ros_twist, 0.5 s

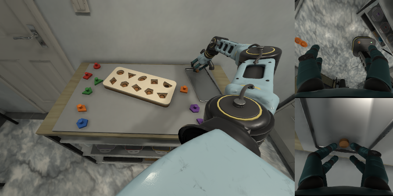R 369 -769 42, 34 -16 -93, 42 91 0, 30, tips 18 -23 131, 19 23 131, -19 23 131, -19 -23 131. L 382 420 247, 0 0 -100, 0 -100 0, 112, tips 19 66 131, 19 -66 131, -19 -66 131, -19 66 131. Base. Head -43 51. Camera 108 -53 545, 46 -43 -78, -68 -73 0

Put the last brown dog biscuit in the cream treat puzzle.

right_twist: {linear: {x: 0.000, y: 0.000, z: -0.001}, angular: {x: 0.00, y: 0.00, z: 0.00}}
right_gripper: {position: 0.005}
right_thumb: {thumb_x: 0.000, thumb_y: 0.013, thumb_z: -0.002}
right_index: {index_x: 0.000, index_y: -0.013, index_z: -0.003}
right_middle: {middle_x: 0.000, middle_y: -0.010, middle_z: -0.002}
right_ring: {ring_x: 0.000, ring_y: 0.013, ring_z: -0.002}
left_twist: {linear: {x: 0.000, y: 0.001, z: 0.000}, angular: {x: 0.00, y: 0.00, z: 0.00}}
left_gripper: {position: 0.112}
left_thumb: {thumb_x: 0.000, thumb_y: 0.000, thumb_z: 0.000}
left_index: {index_x: 0.000, index_y: 0.000, index_z: 0.000}
left_middle: {middle_x: 0.000, middle_y: 0.000, middle_z: 0.000}
left_ring: {ring_x: 0.000, ring_y: 0.000, ring_z: 0.000}
cmd_vel: {linear: {x: 0.000, y: 0.000}, angular: {z: 0.000}}
head: {pan: 0.00, tilt: 0.00}
